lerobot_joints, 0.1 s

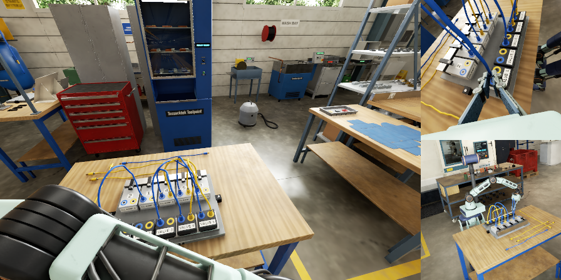R joints -69 55 -3 67 -33 89 138, 374 408 115, 37 -62 -69, -87 -49 -3, 9. Torso joints 364. Base. Head -12 33. Camera 6 116 670, 82 -17 -55, -20 -98 0
{"j1.pos": -69.0, "j2.pos": 55.2, "j3.pos": -2.8, "j4.pos": 67.0, "j5.pos": -33.3, "j6.pos": 88.9, "j7.pos": 138.4, "grip.pos": 6, "t1.pos": 363.6, "forward.pos": 0.0, "left.pos": 0.0, "turn_left.pos": 0.0, "pan.pos": -11.6, "tilt.pos": 33.5}

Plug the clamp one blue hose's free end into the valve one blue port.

{"j1.pos": -68.7, "j2.pos": 56.2, "j3.pos": -2.7, "j4.pos": 67.0, "j5.pos": -32.9, "j6.pos": 87.7, "j7.pos": 138.6, "grip.pos": 0, "t1.pos": 363.0, "forward.pos": 0.0, "left.pos": 0.0, "turn_left.pos": 0.0, "pan.pos": -11.6, "tilt.pos": 33.5}
